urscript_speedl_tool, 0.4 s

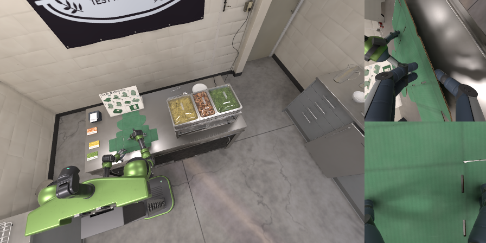R -589 1576 599, -5 96 28, 97 -2 26, 126, tips 0 -103 126, 12 102 129, -12 103 128. L -683 1525 412, 35 65 68, -30 76 -57, 32, tips 0 26 146, 12 -23 147, -12 -23 147. Base. Camera 1575, -4 89 45, 100 5 0

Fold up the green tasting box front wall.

speedl(in_tool([0.000, 0.000, 0.000, 0.00, 0.00, 0.00]), a=5) # right
rq_move(0) # right
set_thumb([0.000, 0.000, 0.000]) # right
set_index([0.000, 0.000, 0.000]) # right
set_middle([0.000, 0.000, 0.000]) # right
speedl(in_tool([-0.075, -0.107, 0.028, 0.03, -0.16, -0.11]), a=5) # left
rq_move(218) # left
set_thumb([0.000, -0.003, 0.000]) # left
set_index([0.000, 0.000, 0.000]) # left
set_middle([0.000, 0.000, 0.000]) # left
set_base([-0.001, 0.000, 0.000])
